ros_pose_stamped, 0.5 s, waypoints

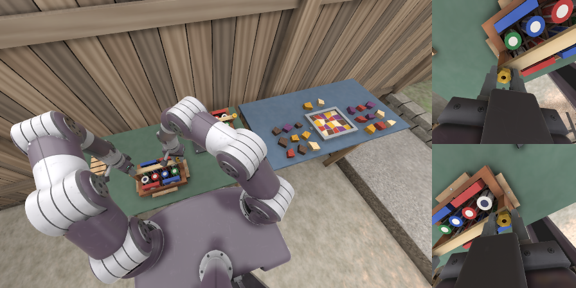R 420 58 154, 0 -1 -100, -39 -92 1, 29. L 422 302 153, 0 0 -100, -67 -74 0, 27. Base. Camera 9 -19 909, 49 -16 -85, -31 -95 0
right_pose: {position: {x: 0.4203, y: 0.0580, z: 0.1539}, orientation: {x: 0.980, y: -0.197, z: 0.001, w: 0.003}}
right_gripper: {position: 0.0289}
left_pose: {position: {x: 0.4219, y: 0.3017, z: 0.1534}, orientation: {x: 0.933, y: -0.360, z: -0.001, w: 0.001}}
left_gripper: {position: 0.0270}
base: {forward: 0.0000, left: 0.0000, turn_left: 0.000}

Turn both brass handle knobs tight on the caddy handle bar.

right_pose: {position: {x: 0.4205, y: 0.0583, z: 0.1540}, orientation: {x: 0.985, y: -0.175, z: 0.000, w: 0.004}}
right_gripper: {position: 0.0188}
left_pose: {position: {x: 0.4216, y: 0.3021, z: 0.1533}, orientation: {x: 0.939, y: -0.343, z: -0.001, w: 0.001}}
left_gripper: {position: 0.0197}
